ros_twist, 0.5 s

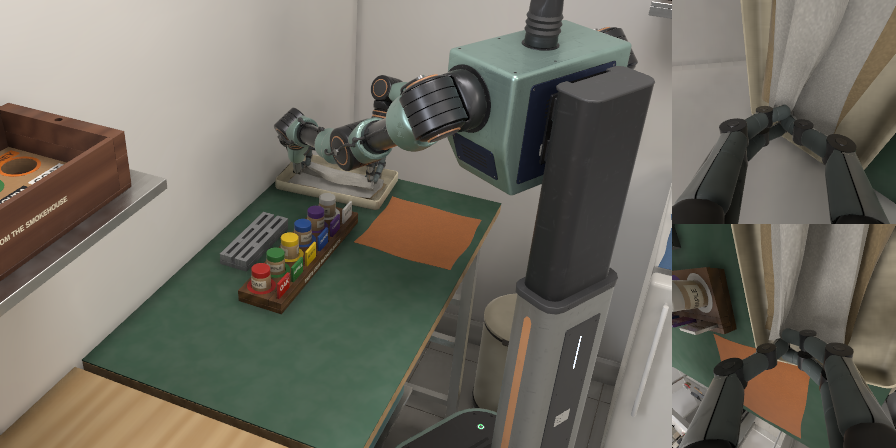R 571 -23 59, -24 38 -90, 48 -76 -44, 0, tips 0 -4 142, 12 6 145, -12 4 145. L 746 78 55, 47 -44 -77, -45 63 -63, 0, tips 0 6 143, 12 -1 145, -12 -5 145. Base. Camera -898 1148 1106, 68 -49 -54, -58 -82 2

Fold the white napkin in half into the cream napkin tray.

right_twist: {linear: {x: -0.002, y: 0.004, z: -0.011}, angular: {x: 0.01, y: 0.01, z: 0.00}}
right_gripper: {position: 0.000}
right_thumb: {thumb_x: 0.000, thumb_y: 0.000, thumb_z: 0.000}
right_index: {index_x: 0.000, index_y: 0.000, index_z: 0.000}
right_middle: {middle_x: 0.000, middle_y: 0.000, middle_z: 0.000}
left_twist: {linear: {x: -0.001, y: 0.004, z: -0.006}, angular: {x: 0.01, y: 0.00, z: -0.01}}
left_gripper: {position: 0.000}
left_thumb: {thumb_x: 0.000, thumb_y: 0.000, thumb_z: 0.000}
left_index: {index_x: 0.000, index_y: 0.000, index_z: 0.000}
left_middle: {middle_x: 0.000, middle_y: 0.000, middle_z: 0.000}
cmd_vel: {linear: {x: 0.000, y: 0.000}, angular: {z: 0.000}}
